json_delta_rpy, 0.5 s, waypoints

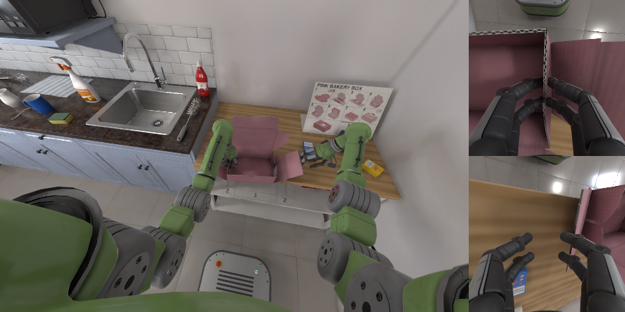R 626 -277 877, 5 42 -91, -15 90 41, 43, tips 19 -30 147, 18 29 147, -18 27 146, -18 -30 147. L 565 120 843, 1 -7 -100, -6 100 -7, 0, tips 18 6 145, 18 -8 142, -18 -9 144, -18 5 142. Base. Camera 106 10 1537, 60 11 -80, 17 -99 0

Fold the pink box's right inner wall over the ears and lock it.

{"right": {"position": {"x": -7.6, "y": 65.9, "z": 28.1}, "rotation": {"roll": 0.7, "pitch": 0.6, "yaw": 0.4}, "grip": 0.36, "thumb": {"thumb_x": 0.0, "thumb_y": -0.3, "thumb_z": -0.2}, "index": {"index_x": 0.0, "index_y": 1.2, "index_z": 0.4}, "middle": {"middle_x": 0.0, "middle_y": 3.6, "middle_z": 0.7}, "ring": {"ring_x": 0.0, "ring_y": 0.1, "ring_z": -0.1}}, "left": {"position": {"x": -0.7, "y": 1.9, "z": -4.1}, "rotation": {"roll": -0.1, "pitch": 0.5, "yaw": 0.0}, "thumb": {"thumb_x": 0.1, "thumb_y": -16.3, "thumb_z": -9.1}, "index": {"index_x": 0.0, "index_y": 12.8, "index_z": -5.1}, "middle": {"middle_x": 0.0, "middle_y": 15.2, "middle_z": -7.0}, "ring": {"ring_x": 0.0, "ring_y": -15.4, "ring_z": -8.3}}, "base": {"forward": 0.5, "left": -0.4, "turn_left": 0.0}}
